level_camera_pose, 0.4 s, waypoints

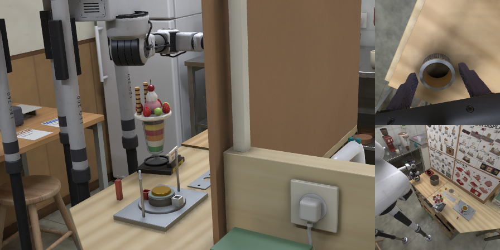R 200 511 1803, -1 100 1, 18 1 -98, 71. Base. Camera 551, -2 29 96, 100 6 0
R550628701499600501518501402071 B500500500

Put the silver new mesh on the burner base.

R550630701499600501518501402052
